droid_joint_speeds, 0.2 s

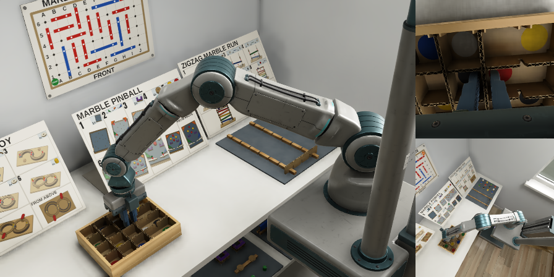R joints -41 61 0 76 0 43 41, 524 405 801, 0 0 -100, 0 -100 0, 14. Torso joints 552. Base. Camera -375 842 1741, 63 -53 -57, -67 -74 -6

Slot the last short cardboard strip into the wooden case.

[0.00, -0.09, 0.00, 0.04, 0.00, 0.04, 0.00, 0.87, 0.001, 0.000, 0.000, 0.00]
